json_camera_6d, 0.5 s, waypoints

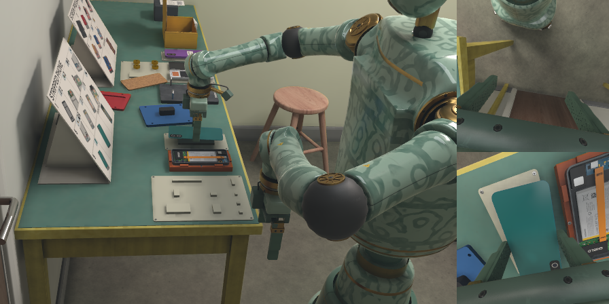R -97 -64 1692, -10 86 51, 7 52 -85, 75. L 83 173 1180, -9 86 50, 11 51 -85, 110. Base. Camera 859, 9 -86 -51
{"right": {"position": [-0.097, -0.064, 1.692], "rotation": [0.993, 0.048, 0.107, 0.067, 0.515, -0.855], "gripper": 0.075}, "left": {"position": [0.083, 0.173, 1.180], "rotation": [0.991, 0.023, 0.136, 0.105, 0.510, -0.854], "gripper": 0.110}, "base": [0.000, 0.000, 0.000]}

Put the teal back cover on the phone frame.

{"right": {"position": [-0.079, -0.015, 1.607], "rotation": [0.986, 0.008, 0.164, 0.136, 0.518, -0.845], "gripper": 0.073}, "left": {"position": [0.082, 0.173, 1.179], "rotation": [0.991, 0.023, 0.136, 0.105, 0.510, -0.854], "gripper": 0.110}, "base": [0.000, 0.000, 0.000]}
